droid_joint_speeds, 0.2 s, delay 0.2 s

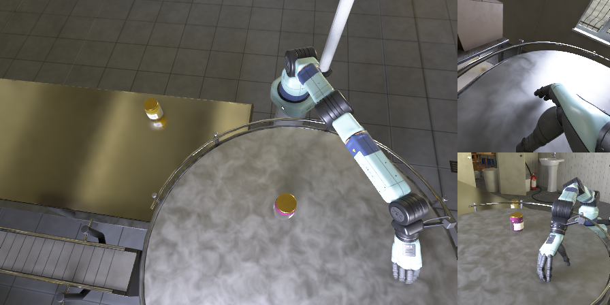R joints -63 67 36 25 -38 53 37, 279 812 187, -25 18 -95, 67 74 -3, 96, tips 15 -13 123, 21 106 124, 4 109 124, -11 109 121, -28 104 102. Camera 766 580 1223, -22 -38 -90, -81 59 -5

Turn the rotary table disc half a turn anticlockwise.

[0.15, -0.17, 0.13, 0.42, -0.14, -0.12, 0.14, 0.00, 0.000, 0.000, 0.000, 0.000, 0.000, 0.000, -0.001, -0.010, 0.002, 0.000, 0.000, 0.000, 0.000, 0.000, 0.000]
